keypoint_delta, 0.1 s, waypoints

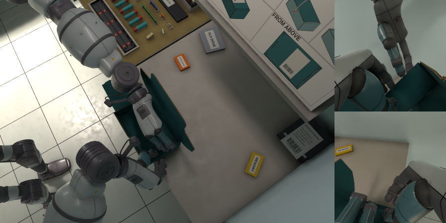R -88 848 135, 23 79 56, 48 41 -78, 15, tips 21 41 152, 30 76 155, 6 76 155. L -61 858 195, 46 81 -37, -33 54 78, 22, tips 22 -37 153, 29 -80 155, 6 -79 155. Base. Camera 934, -6 94 33, 100 6 0

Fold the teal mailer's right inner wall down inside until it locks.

R502503502500499501504502493t500498501i500501501m500501500 L504521498501497497491515520i500523493m500501499 B500500500
